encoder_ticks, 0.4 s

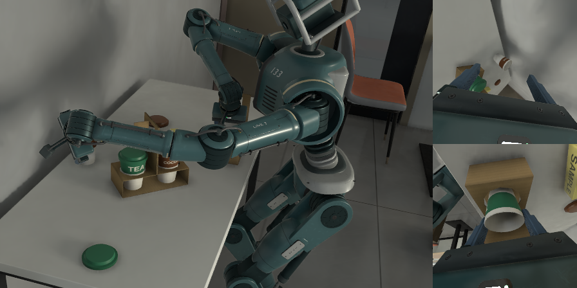R joints 106 13 -118 135 -77 87 33, 215 -147 101, -10 -50 -86, 99 -17 -1, 71. L joints 84 36 -69 42 123 -75 -146, 669 243 236, 29 -75 -60, 42 -46 78, 102. Torso joints 333. Base. Camera 404 1436 900, -8 -88 -48, -99 5 9
3251,2197,706,3580,1177,3036,2425,71,3002,2461,1258,2523,3446,1191,392,102,333,0,0,2048

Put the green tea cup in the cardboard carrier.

3247,2186,708,3570,1176,3037,2422,70,3002,2461,1258,2523,3446,1191,392,102,333,0,0,2048
